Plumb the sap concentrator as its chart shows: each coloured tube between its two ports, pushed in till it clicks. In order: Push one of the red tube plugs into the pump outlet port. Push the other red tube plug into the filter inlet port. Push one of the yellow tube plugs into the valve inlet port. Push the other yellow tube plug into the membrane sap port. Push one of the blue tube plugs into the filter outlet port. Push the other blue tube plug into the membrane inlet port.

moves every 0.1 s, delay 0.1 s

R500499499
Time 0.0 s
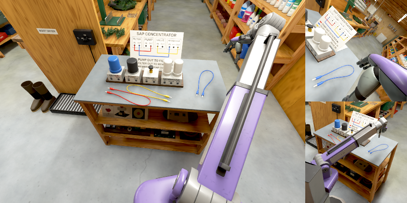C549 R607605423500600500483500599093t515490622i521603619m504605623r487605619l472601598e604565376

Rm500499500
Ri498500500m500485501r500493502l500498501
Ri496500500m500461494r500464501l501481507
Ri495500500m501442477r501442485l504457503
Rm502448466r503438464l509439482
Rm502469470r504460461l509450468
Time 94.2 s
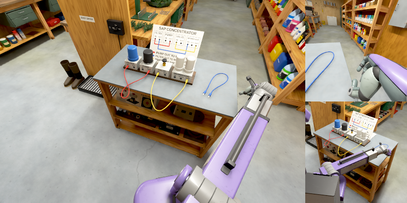C550 R646657402475587543587500550010t518527604i517569605m506536586r492532578l482532570e619616345

B478448513
B480452512
B482455511
B483459511
B484461510
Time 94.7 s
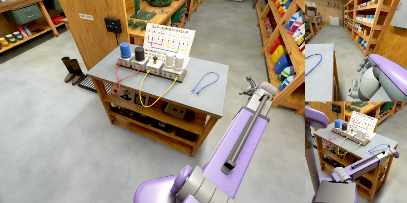C549 R643658403474587543586500551010t518527604i517569605m506536586r492532578l482532570e617617346

B486465509
B487469508
B489474507
B490478505
B492482504
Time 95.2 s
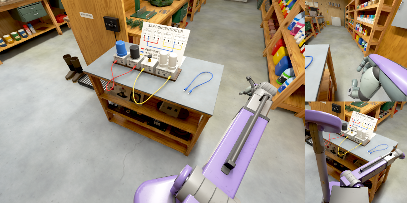C550 R646658400475587544587500549010t518527604i517569605m506536586r492532578l482532570e618617344

B494486504
B496490503
hold
hold
hold
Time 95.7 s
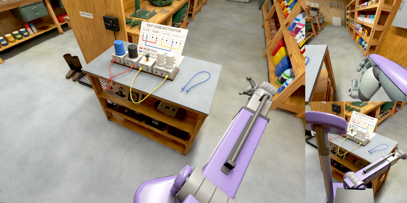C550 R648659401475587544587500550010t518527604i517569605m506536586r492532578l482532570e621618344

hold
hold
R494500502500496500500
R487501504500492500500
R475502509500484500500
R465503512500478500500
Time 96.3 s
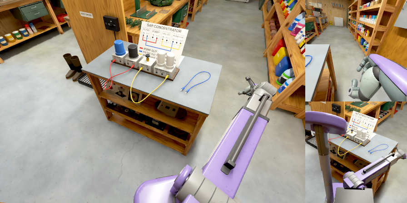C550 R645659402472587542583500556010t518527604i517569605m506536586r492532578l482532570e620618345

R456504516500472500500
R450505518500467500500
R448506520500465501500
R447506520501465501500
R447505520501465501500
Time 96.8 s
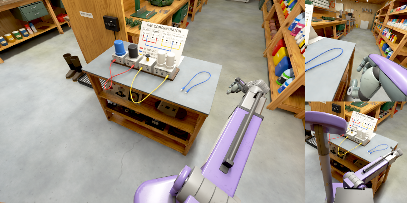C550 R620662411455587520541500591010t518527604i517569605m506536586r492532578l482532570e618621354

R446505520500465501500
R446505520500465501500
R447506520500465501500
R447506520500465501500
R446506520500465501500
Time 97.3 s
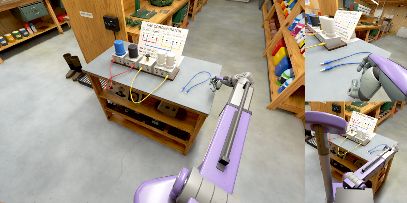C550 R596665418451587495490500599010t518527604i517569605m506536586r492532578l482532570e613623375

R448506519500467501500
R453508517500470501500
R463512514500476501500
R474514509500483500500
R485513505500491500500
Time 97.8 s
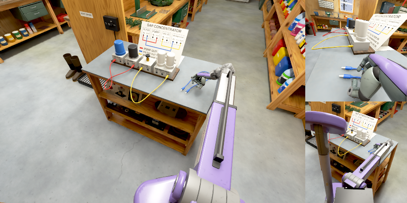C550 R573671426459587471442500582010t518527604i517569605m506536586r492532578l482532570e603628396

R494509501500496500500
R498505500
hold
hold
hold
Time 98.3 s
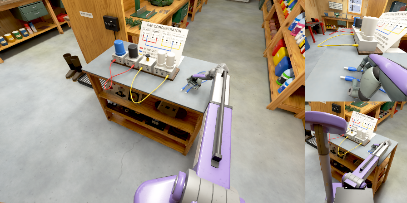C550 R572674427460587470439500579010t518527604i517569605m506536586r492532578l482532570e601630398

hold
hold
R501499499
hold
R501498498
hold
R500499499
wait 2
R497503498500502500500
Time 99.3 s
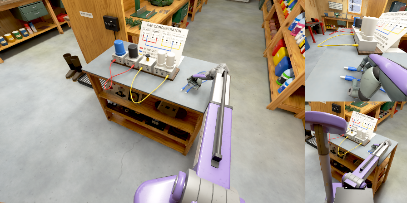C550 R572673426460587470439500579010t518527604i517569605m506536586r492532578l482532570e602630398

R494507496500503500500
R490513493500505500500
R489516492500506500500
R491517494500505500500
R495515497
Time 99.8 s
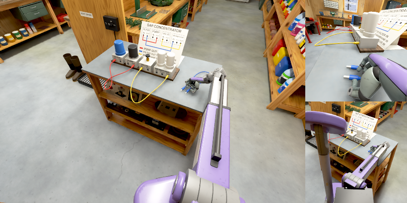C550 R568681424458587473446500584010t518527604i517569605m506536586r492532578l482532570e597636393

R498511499
R500506499
hold
R500502499
Rr499499500l501500501
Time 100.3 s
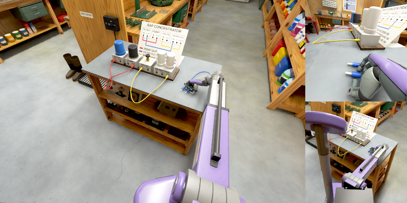C550 R568683424458587473446500584010t518527604i517569605m506536586r492532578l482532570e597638393

Rt500503500i500497500
Rt500505500i501495500
Rr500500499
Ri501495499
Ri500495499
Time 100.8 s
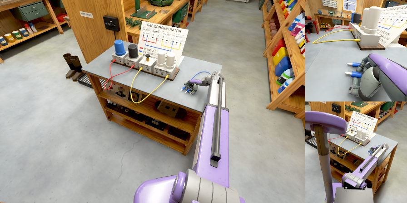C550 R568683424459587474446500584003t518532604i518564605m506536586r491531579l482532571e597638393

Rt500501500i500495499
Rt500502500i499500500
Rt500500499i500498499
Rt501506497i502493496m500499498r500499497l500500498
Rt501510495i502488493m500498496r500499496l501499496
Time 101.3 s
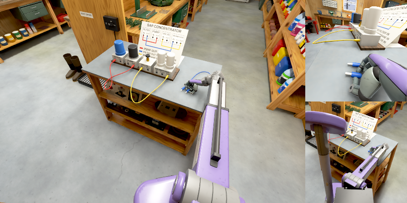C550 R568683424459587474446500584001t517533603i519561604m506536586r491531578l482532570e597638393

R500499499t501512495i502488493m500498496r500499496
R500495498t501512494i502489494m500498496r500499496l502499496
R501489498i502489494m500498496r500499496l502500496
R501482499t501511494i502491495m500499496r500499496l501500496
R500482500t500507496i501494498m500499496r500499496l501499496
